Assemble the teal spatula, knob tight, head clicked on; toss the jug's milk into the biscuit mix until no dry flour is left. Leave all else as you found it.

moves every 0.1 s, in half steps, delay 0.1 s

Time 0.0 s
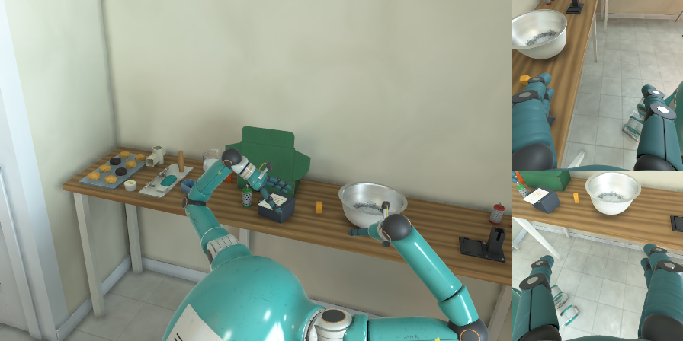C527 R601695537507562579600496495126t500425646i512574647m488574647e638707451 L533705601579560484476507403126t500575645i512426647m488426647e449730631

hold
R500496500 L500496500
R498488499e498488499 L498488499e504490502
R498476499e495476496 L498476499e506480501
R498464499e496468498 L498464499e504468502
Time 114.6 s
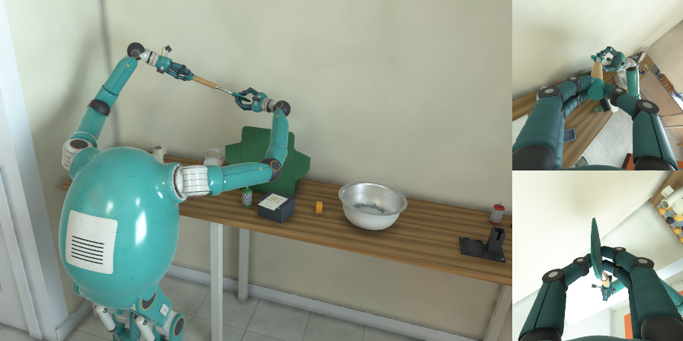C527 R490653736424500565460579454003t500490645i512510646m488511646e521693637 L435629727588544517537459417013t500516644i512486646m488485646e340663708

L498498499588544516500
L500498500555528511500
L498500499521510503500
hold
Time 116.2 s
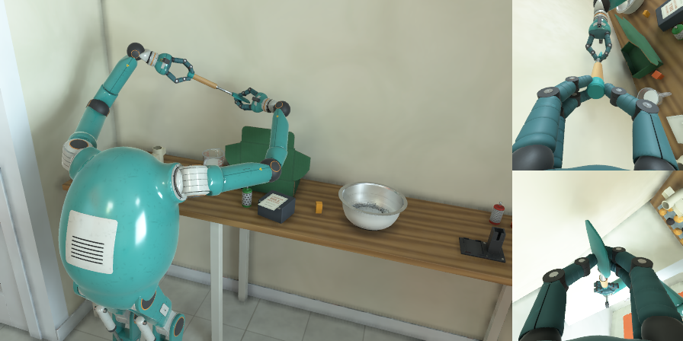C527 R490653736425500566461580455004t500493644i512510647m488517648e521693636 L435629727588544517466585459013t500515644i512485646m488486646e339662708

Rt500526485m500459474 L498500499554528513500
L499500497540520508500
L499500497516508503500
Li500531485m500519490
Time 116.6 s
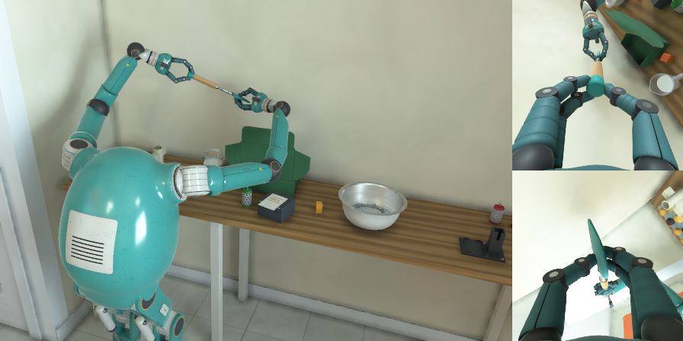C527 R490653736425500566461580455004t500492644i512510647m488515647e521693636 L435629727588544517458590486011t500515644i512482647m488491645e339662708

hold
L498502499496498500500
L498502499462482495500e506504501
L498500499430468488500
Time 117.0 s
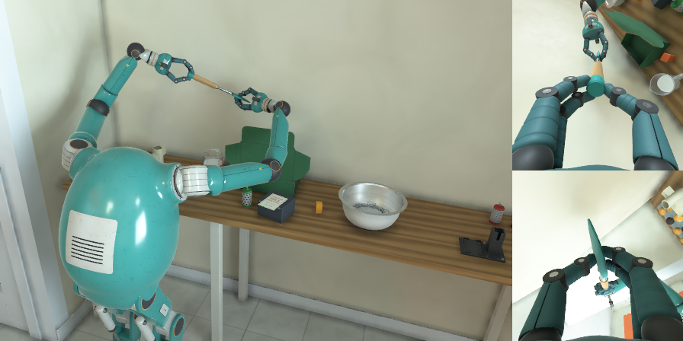C527 R490653736424500565461580454004t500492644i512510647m488515647e521693637 L435629727588544517459589481011t500515644i512482647m488491645e339662708

L498500499427464487500
Rt500529482m500465477 L498500499438470490500t500476488i500524490m500513494
L498500499459480493500t500491497i500509497m500505498
L498500499477488498500t500501500i500499500m500499500
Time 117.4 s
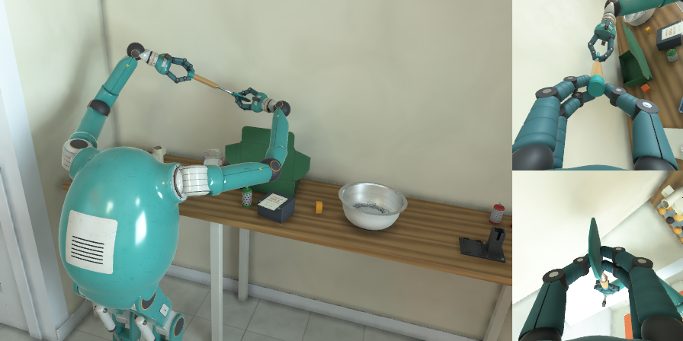C527 R490653736424500565460579454003t500489646i512510646m488511645e521693637 L435629727588544517477571434012t500515644i512482647m488491645e340663708

L498500499487494498500t500502500i500498500m500498500
Rt500531480m500468479 L500500500484494497500t500503499i500497500m500497499
L500500500457480492500t500503500i500496500m500496500
L500500500430466488500t500511500i500490500m500485501
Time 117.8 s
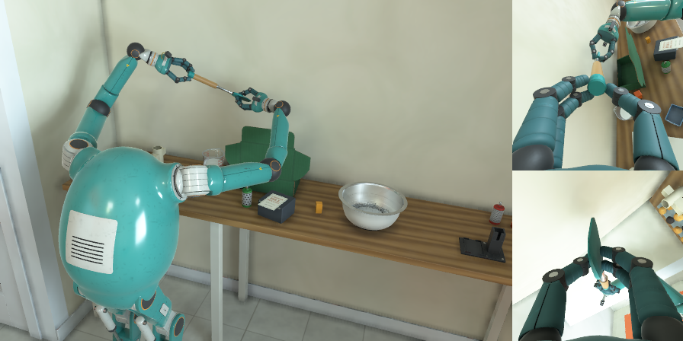C527 R490653736424500565460579454003t500489646i512510646m488511645e521693637 L435629727588544516484561423018t500519645i512479647m488488645e340663708

L500500500417460484500t500512500i500492499
L500500500415458483500t500508500i500495499m500489501
L500500500415458483500i500499500
L500500500414458485500t500499500m500497500
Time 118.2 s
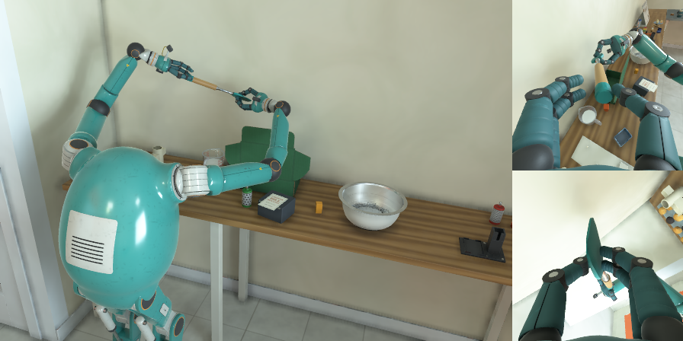C527 R490653736424500565460579454003t500489646i512509646m488511645e521693637 L435629727588544517516505401040t500530645i512472646m488474646e340663708

L500500500412458484500e506504501
L500500500413458482500
L500500500415458483500
L498500499420462486500
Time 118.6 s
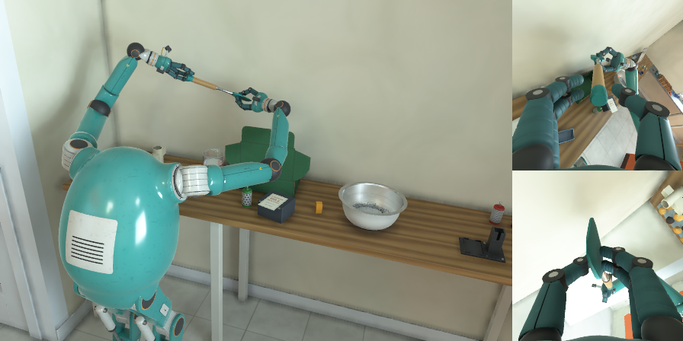C527 R490653736424500565460579454003t500489646i512509646m488511645e521693637 L435629727588544517542444429040t500529645i512472647m488472646e340663708

L498500499449476491500
L500500500
hold
Rm500468480
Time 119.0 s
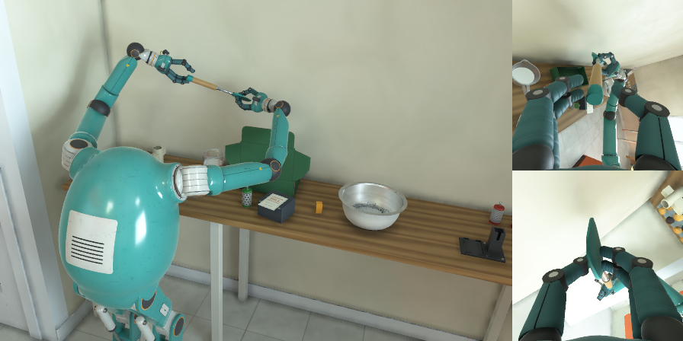C527 R490653736424500565460579454003t500489646i512509646m488511645e521693637 L435629727588544517547423456040t500529645i512472647m488472646e340663708

Lt500497501i500504500m500503501
L500504496502496496500t500496501i500505500m500504501
L499508488503494495500t500496500i500505500m500505500
L497508488504494495500t500495500i500505500m500506500
L499506488505494494500t500494500i500505500m500506500
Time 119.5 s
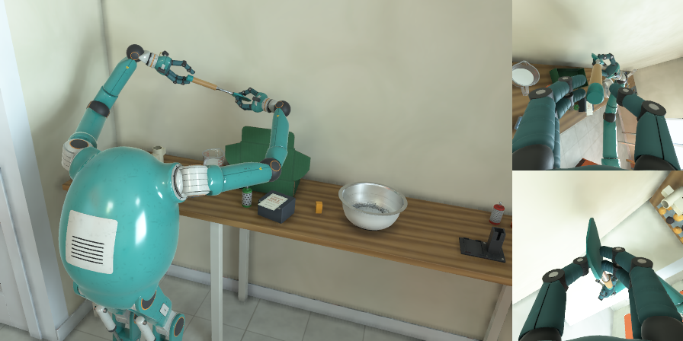C527 R490653736424500565460579454003t500489646i512509646m488511645e521693637 L435630726589542519546423456033t500526646i512476647m488475647e339664708

L499506493i500505500m500505500
L499502497t500495500i500505500m500506500
L500500500504502502500t500495500i500505500m500506500
L502498501507504503500t500494500i500505500m500506500
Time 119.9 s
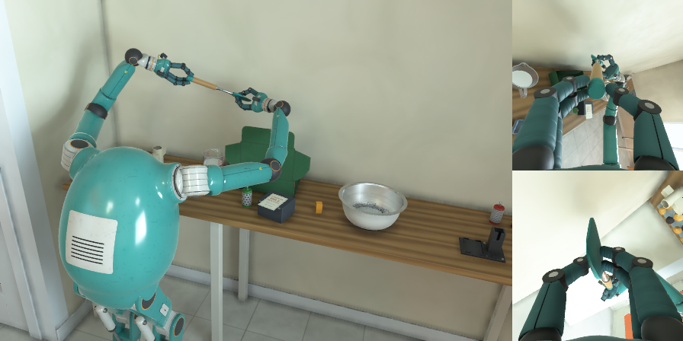C527 R490653736424500565460579454003t500489646i512509646m488511645e521693637 L435630724589539523545423455020t500519646i512482647m488482647e337666708

L502494505517510506500t500500499i500505500m500501500
L502492510528518511500t500493497i500505498m500507497
L502492510546528516500t500479491i500514494m500517493
Rt500532479m500469481 L503492508565534518500t500468482i500523488m500525488
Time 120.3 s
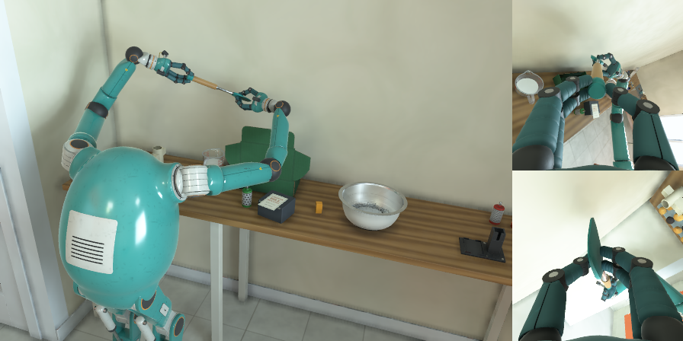C527 R490653736424500565460579454003t500489646i512509646m488511645e521693637 L435629725589541521545431443017t500519646i512485647m488484647e338665708

L502494505572536517500t500465479i500526487m500527487
L499496502568532515500
Rt500529482m500464478 L498500499545520508500t500467480m500527487
Rm500462476 L498500499519508502500
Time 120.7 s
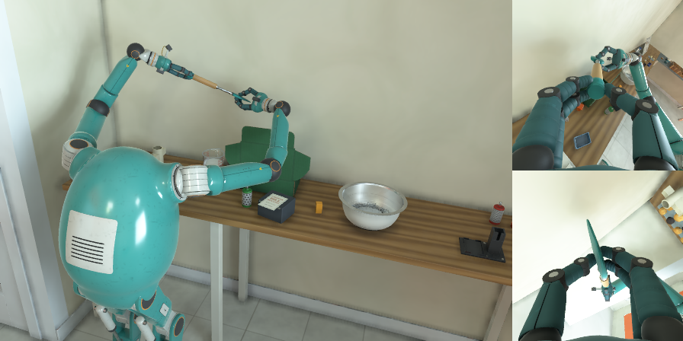C527 R490653736424500565460580454004t500492644i512510646m488516647e521693636 L435628727588543518532473409013t500516645i512485646m488485646e339662708

Rt500527484m500461476
hold
L498500499508504502500
L498500499542520509500
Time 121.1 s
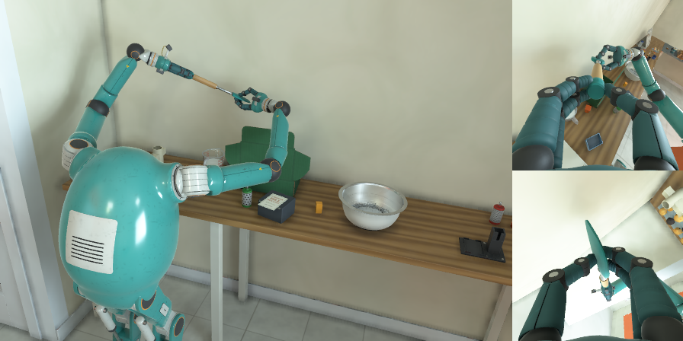C527 R490653736425500566460580455004t500492644i512510646m488516647e521693636 L435628727588543519529480406013t500516645i512485646m488485646e339663708

L500498500573534515500
Ri500480489m500459474 L500498500555526511500
Rt500525486i500479489m500459475 L498500499522512504500i500527486
Rm500460476
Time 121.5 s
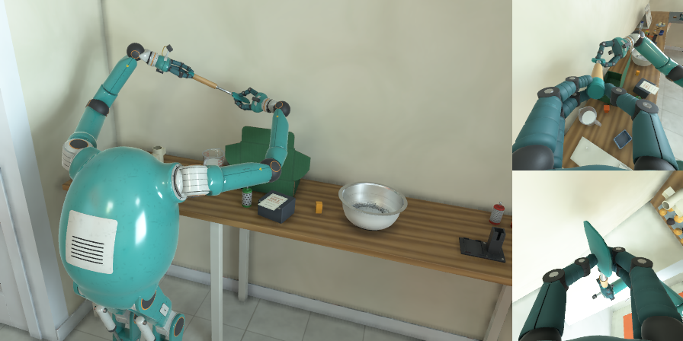C527 R490653736425500566461580455004t500493643i512510647m488518648e521693636 L435628727588543519514515402014t500516645i512485647m488485646e339662708

hold
Rm500459474 L500500500506504501500
L500500500524512505500
L498500499540518508500
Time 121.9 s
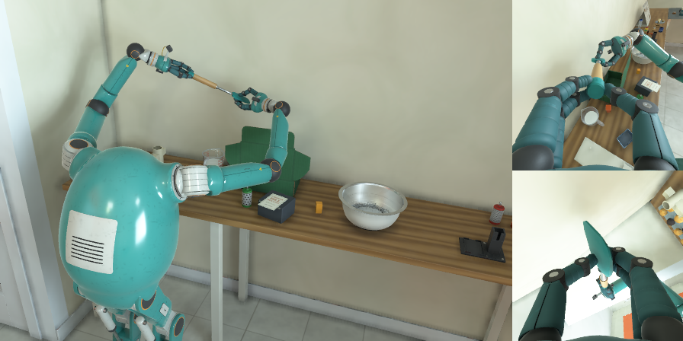C527 R490653736425500566461580456004t500493643i512510647m488518648e521693636 L435628727589543518512517402014t500516645i512485647m488485646e339662708

Rm500460474 L498500499530514506500t500468481i500531484m500521489
Li500534483m500514493
hold
hold
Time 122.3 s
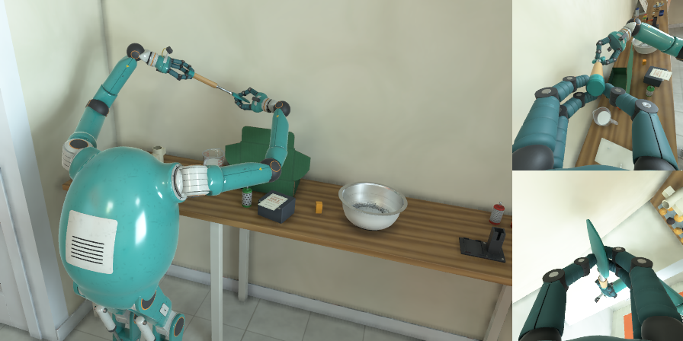C527 R490653736425500566460580455004t500492644i512510647m488516647e521693636 L435628727589543518503535406010t500514644i512481647m488494644e339662708

L499500497463484493500
L498500499429466486500e508504502
L498500499425464486500
L498500499437472487500t500476488i500527488m500510496
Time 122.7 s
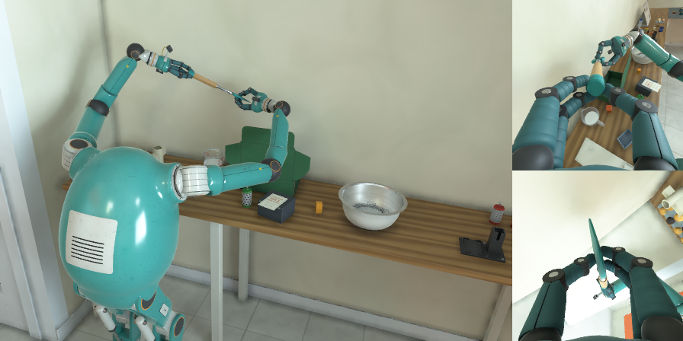C527 R490653736424500566460580454004t500491645i512510646m488513646e521693636 L435628727588543519516510402010t500514644i512481647m488493644e339663708

Rt500529482m500466477 L498498499460482492500t500492497i500510497m500503499
Rt500530481m500467479 L498498499479492497500t500501500i500499500m500499500
L499498497489496499500t500502500i500498500m500498500
L500500500490496497500t500503500i500497500m500497500
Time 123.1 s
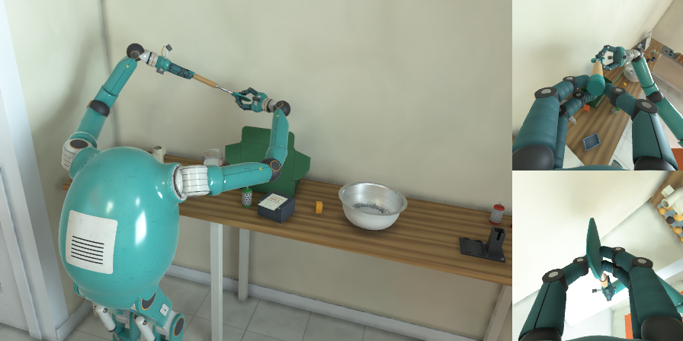C527 R490653736424500565460579454003t500489646i512509646m488510645e521693637 L435628727588543519531477408012t500516645i512481647m488492645e340663708

L500500500490496497500t500503500i500496500m500496500
L498500499490496497500t500512500i500490500m500482501
L498500499494496499500i500493499m500479501
Lt500508500i500496499m500480501
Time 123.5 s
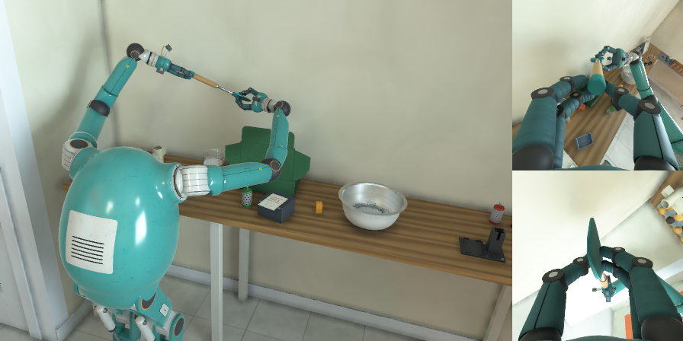C527 R490653736424500566460579454003t500489646i512509646m488510645e521693636 L435628726589543518533469411023t500521645i512475647m488486645e339663708

Lm500492500
Rt500532480i500483492m500468480 Li500501500m500500501
hold
hold
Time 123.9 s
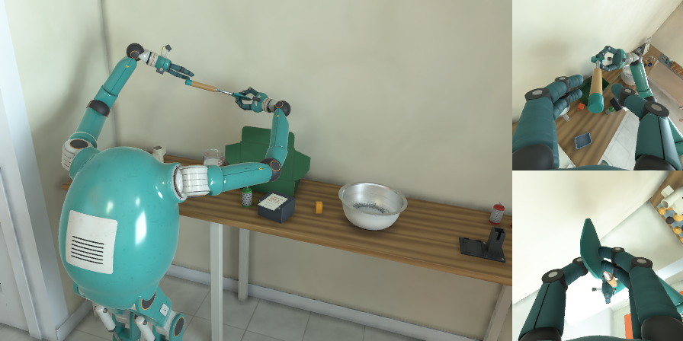C527 R490653736424500565460579454004t500488646i512508645m488510645e521693637 L435628727588543519534468412041t500529645i512472646m488470646e339663708

hold
hold
hold
L499506497500500496500
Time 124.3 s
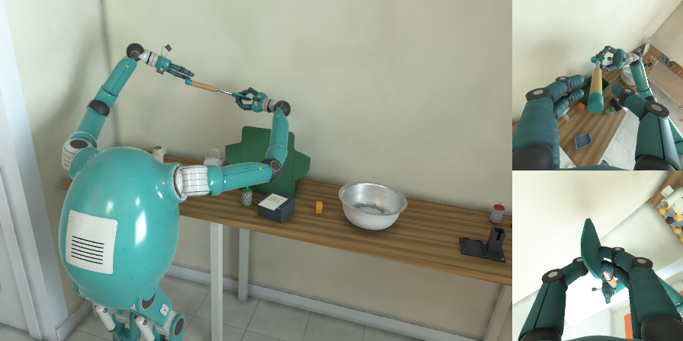C527 R490653736424500565460579454004t500488646i512508645m488510645e521693637 L435628727588543519534468411040t500529645i512472647m488472647e339663708

L495512496501500494500
L492518494503498490500
L491522491504496487500
L493522492503498488500
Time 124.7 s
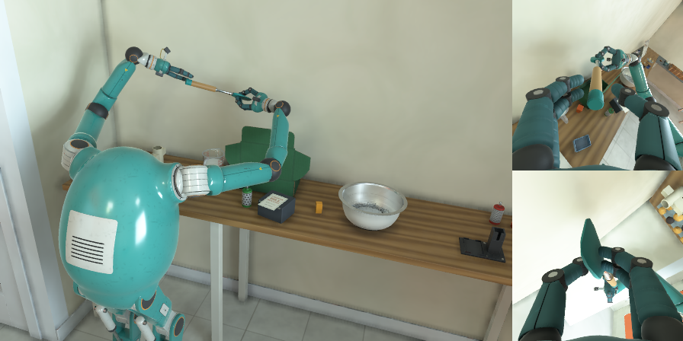C527 R490653736424500565460579454004t500488646i512508645m488510645e521693637 L434631726590539520533468411040t500529645i512472647m488472647e337667708

L495516493503498493500t500497500i500504500m500505500
Lt500496500i500505500m500506500
Lt500496500i500505500
Rt500533479m500469481 Lt500496500i500505500m500506499
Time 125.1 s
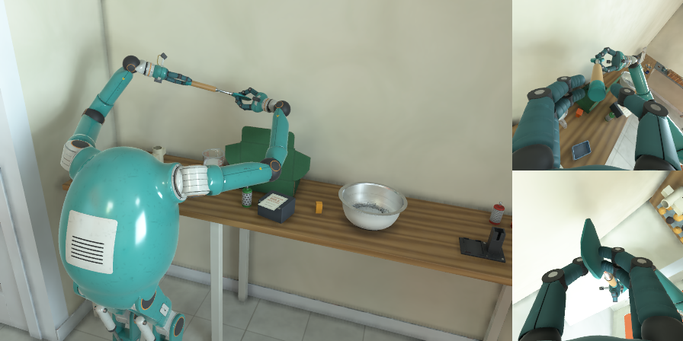C527 R490653736424500565460579454004t500488646i512508645m488510645e521693637 L433634724592532522533468411035t500527645i512475647m488475647e333673709

Lt500496500i500505500m500506499
Lt500496500i500505500m500505500
Lt500496500i500505500m500504500
Lt500496500i500505500m500504500
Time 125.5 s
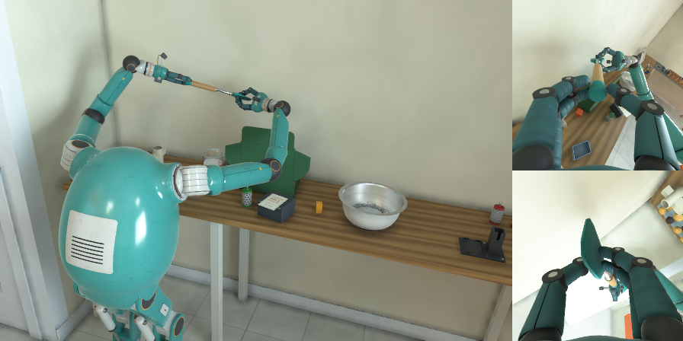C527 R490653736424500565460579454004t500488646i512508645m488511645e521693637 L433634724592533522533468411023t500521645i512481647m488482646e333673709

Lt500501500i500505500m500501500
Li500505500
Li500505500
Li500505500
